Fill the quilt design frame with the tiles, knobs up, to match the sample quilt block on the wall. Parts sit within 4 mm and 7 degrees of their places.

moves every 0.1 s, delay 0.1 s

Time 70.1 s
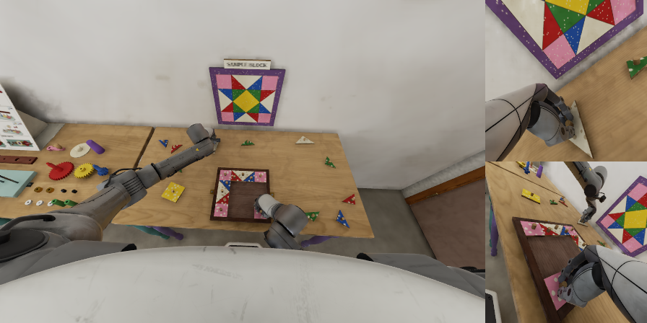C557 R521683300500600499448501585006t517539634i526563636m507560635r489546562e585640208 L456685397500600500495500400007t517461634i526437635m507440636r490457571e408619298 E502557

Rt500497500i500503500m500504500 Lt500499500i499500500m500501500
Rt499493500i500507500m500510500r500499503 Lt500495498i499502499m500502498r500500499
R501498499t499491500i499510499m500513499r500499505 Lt501493498i499503499m500502498r500500497
R501493499i499507500m500508500r500498507 L501495499t500493498
R501486501501501500500i500503500r500499505 L501490498500501500500t500493498i499504499m500503499r500500497
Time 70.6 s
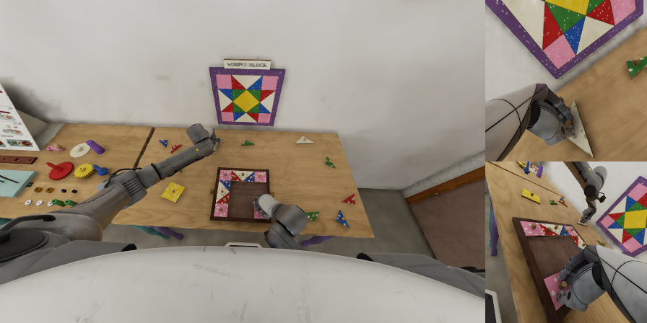C557 R522683300500600499448501585024t515531634i526571635m507572635r489545566e585640208 L457685397500600500495500400004t517460634i526437636m507442635r490457569e408619298 E502557

R504478505501503500500t500499500r500499504 L501481496500504500500t500494498i499505498r500500497
R508475512500504500500i500499500 L503474492500508500500t500494498r500500497
R515479523500505500500 L506474483500513500500
R522486533500505500500 L511478473500516500500t500493498r500499497
R528492541500505500500 L517486461499518500500
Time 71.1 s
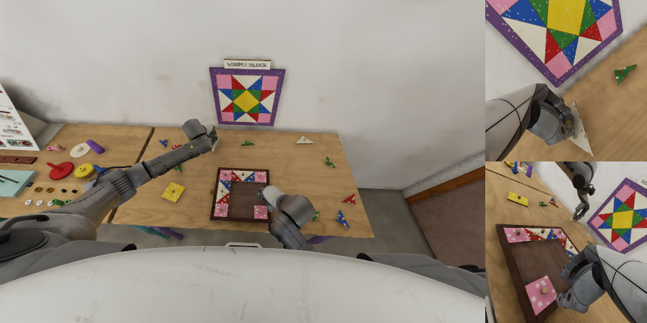C557 R526673307500600500453500589027t515529634i526572635m507573635r489543571e585641213 L459674392500600501481501402004t517460634i525438635m507442635r490457565e401616297 E502557

R530497544500505500500 L522493451499519500500e477496486
R531499544500506500500r500500501 L523498446499519500500t500493498r499499499e479497484
R531500543501506500500 L523500446499518500500e483498485
R530500543501505500500 L523500446499518500500t500493498r500499499
R530500544501505499500 L523500446499519499500t500493498
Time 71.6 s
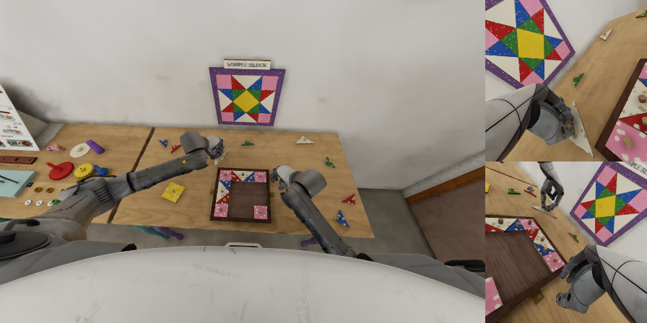C557 R542672330499600499462500593027t515529634i526572635m507573635r489543572e591642231 L470672366500600501451500413004t517460634i525438635m507442635r489455562e390615289 E502557

R530499545501505499500 L523500446499519499500t500493498
R530499544501505500500 L523500446499519500500t500493498
R531499544501506500500 L523500446499518500500t500493498
R530499544501506500500 L523500446499518500500t500493498
R530499544501505500500 L523500446499519500500t500493498e497499498
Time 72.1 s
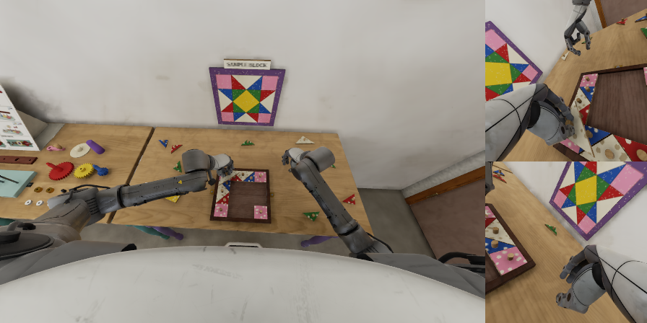C557 R558672355499600500471500596027t515529634i526572635m507573635r489543572e595639249 L481672339500600501425500434004t517460634i525438635m507442635r489454562e385615282 E502557

R530500543501505499500 L523499446499519500500t500493498e499499500
R530500544501505499500 L523500446499519499500t500493498e502501500
R530499544501506500500 L522500447499519499500t500493498e504503501
R530499544501506500500 L520501452499518500500t500493498e505502505
R530500543501505499500 L517503460499518500500t500493498e507500509
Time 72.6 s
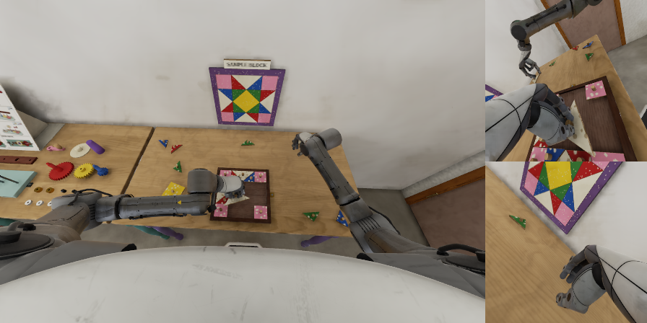C557 R573672379499600499481500598027t515529634i526572635m507573635r489543572e598633267 L493672312500600501407500462004t517460634i525438635m507442635r489454562e385617280 E502557

R530500543501505499500 L512506471499518500500t499493498
R529500543501505499500 L508510481499517500500t499493498
R526499540501505499500 L504513489499511500500t499493498
R523499535501506499500 L502514495499506499500t499493498
R517502525502506499500 L500512497t499495498i500503499m500502499
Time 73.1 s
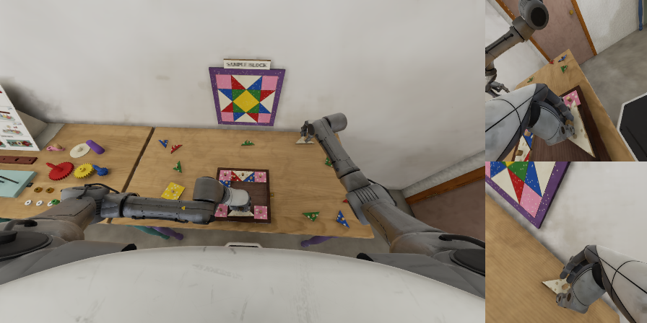C557 R588673401499600499489501599027t515529634i526572635m507573635r489543572e596622287 L498677300500600500401500487004t517460634i525438635m507442635r489454562e387616284 E502557

R511504515502505499500 L500508498t499496499m500501500r500500501
R505504506 Lt499496499r500500502
Lt499495499
Lt499495498r500501501
Lt499495498
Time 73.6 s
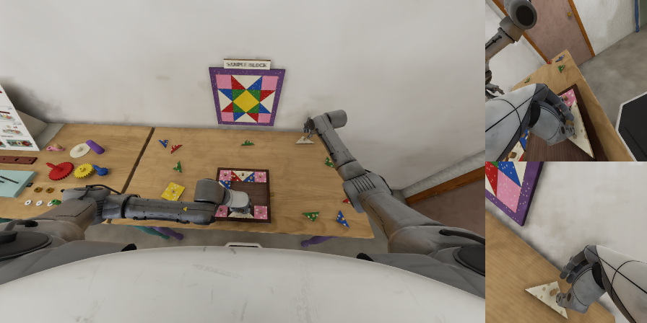C557 R593674408499600501495499600027t515529634i526572635m507573635r489543572e594618295 L498680300500600500401500489004t517460634i526438635m507442636r489454563e388617284 E502557

L499500500t499495498
Lt499496499r500500501
R499503499 L499501500501500500500t499496499
R499510499499500499500 L497503500502501499500t499496499
R499515499t501504500i500496500m500496500 L497505500t499495499
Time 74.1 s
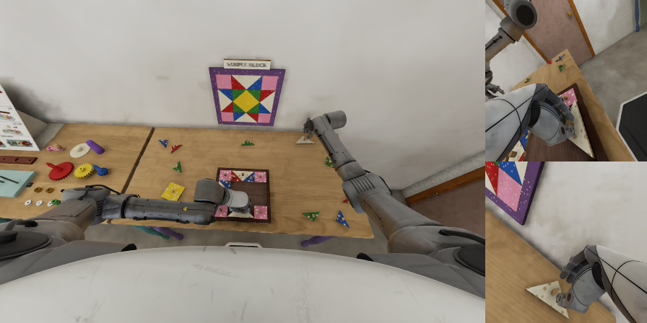C557 R593676407500600500495499600027t515529634i526572635m507573635r489543572e593618294 L498680300501600501401501489004t517460634i526438635m507442636r489455564e387617284 E502557

R499516500t501505500i500495500m500495500 L498506500t499495499
R499515499t501505500i500495500m500495500 L500505499500500499500t499495499
R499512499t501504500i500495500m500495500 L500504497t499495498
R500508499t501504500i500495500m500495500 Lt500498499i500501499
R500503499t501504500i500494500m500495500 L500501498t500501500i500501500m500501500
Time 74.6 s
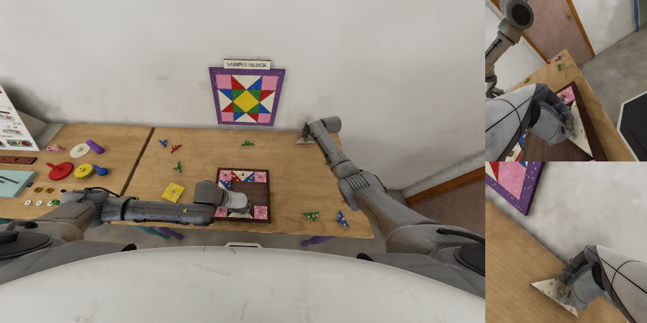C557 R592684408500600500495501600014t516535634i526565636m507566635r489543572e590618296 L497683300502600501401502490004t517460634i526438635m507442636r489455565e387617282 E502557

R500501499t501504500i500494500m500495500 Li500499500m500499500
Rt501504500i500494500m500495500 Lt500501500
Rt500499500i500499500m500495500 L499500499t500501500i500498500m500498500
Rt500501499i499497499m500499499 Lt500501500m500498500
Rt501506498i499496498m500498498r500500499 Lt499505500i500495500m500494500
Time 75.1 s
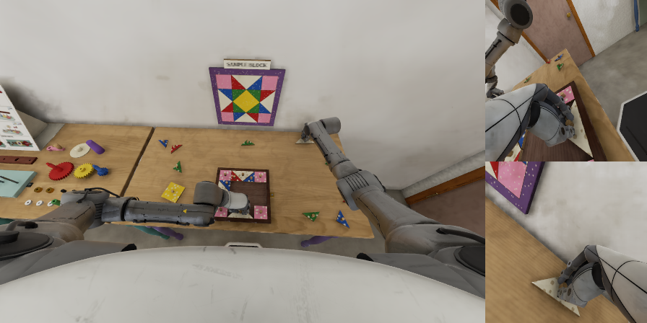C557 R592685408501600500495500600006t516537635i526559636m507559636r489543572e590618297 L497683300502600501401502490007t517461634i526436635m507441636r489455565e387617282 E502557

Rt501509498r500500497 Lt498510500i500492500m500487500r500501503
R499497498t501507498 L500496499t498513500i499492500r500501505
R499493498i499497499r500500497 L500489499t498512500i499496500r500501505
R499485498500498500500t500505499i499496499r500500497 L497482502500497500500t499503500
R497476496500494500500r500500497 L491476505500491500500t500498500r500500502
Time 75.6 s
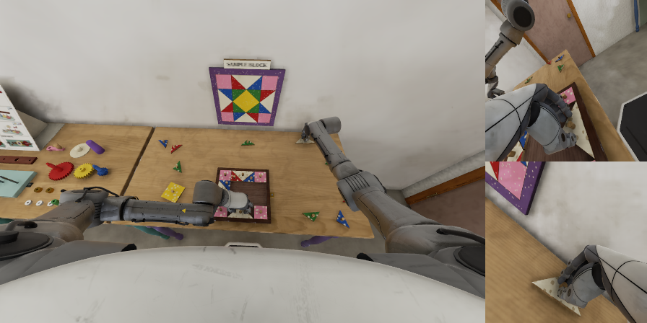C557 R592683407501600500495500600004t517539634i526559636m507560635r489543568e590618296 L497680300502600501401502489032t514475634i526427635m507428636r489456570e387617282 E502557

R492473489500490500500t500506499r500501497 L484477510500486500500t501496500
R485475480500486500500 L476482515500485500500
R477481472500483501500t501507498m500497499r500501498 L470490520500484501500
R471490464499482501500t501507498r500501498 L468496521500484501500
R467496459499482501500t501507498r500501498 L469500521501484500500
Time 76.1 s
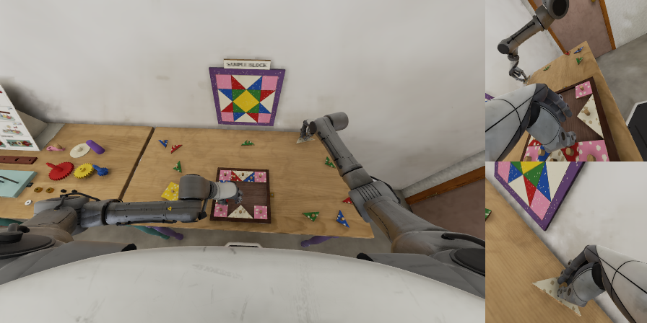C557 R585672399501600501473500596004t517539634i526559636m507560635r489545564e598620289 L486672308502600501407502464028t515471634i525427635m507427636r489456571e379614276 E502557

R466499458499482501500t500507498i499495498 L469500521501484500500
R465500458499482501500t500507498 L469500521500484501500
R466500458499482501500 L469500521500484501500
R466500458499482501500 L469501522501484501500
R466500458499482501500 L469501521501484500500
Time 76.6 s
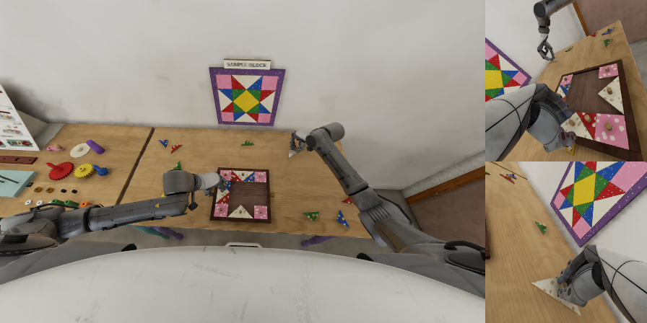C557 R568671377501600501444500583004t517539634i527558636m507560635r489546562e604626274 L469672320501600501421501439028t515471634i525427635m507427636r489456571e371611267 E502557

R465500457499482501500 L469500521501484500500e492494490
R466500457499482500500 L469500521500484501500e493495493
R466500458499482500500 L469500521500484501500
R466501458499482501500 L469500521500484501500
R466500458499482501500 L469500521501484501500
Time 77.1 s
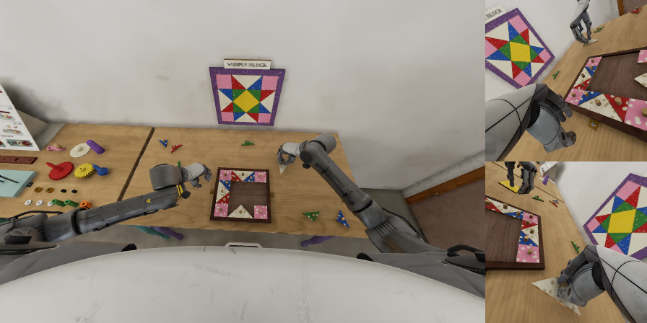C557 R550671356501600501421500561004t517539634i527558636m507560635r489546562e608628264 L453672332500600501442501419028t515471634i525427635m507427636r489456571e367608261 E502557

R466500457499482501500 L470500521501485500500
R466499458499482501500e497504493 L470500521501485500500
R466500458499482501500 L470500521500484501500
R468501460499482500500 L470500521500484501500
R471502464499482500500 L470500521500484501500
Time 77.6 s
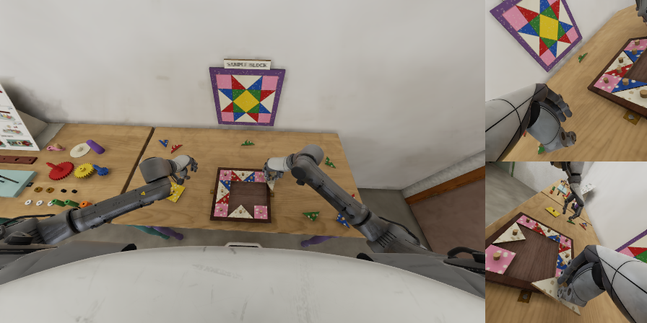C557 R532672334500600501405500533004t517539634i527558636m507560635r489546562e608630259 L437673343500600500468500405028t515471634i525427635m507427636r489456571e366608257 E502557

R477504471499482501500 L470500521500484500500
R484508479499483501500 L469499521501484500500
R491511487499486500500 L470499521501484501500e503502505
R496514494499492500500 L470499521500484501500
R499513498 L474501519500485501500
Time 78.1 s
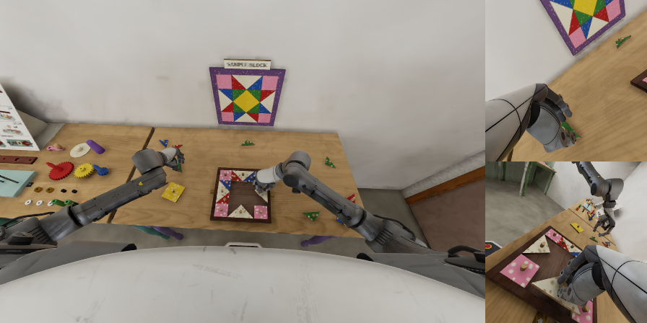C557 R523676323501600500400501505004t517539634i527558636m507560635r489546562e608630261 L420673355500600500496500400028t515471634i525427635m507427636r489456571e367609258 E502557

R500510498500499501500 L481503514500487500500
R500506498 L489504507500490501500
L496501502501495501500
hold
hold
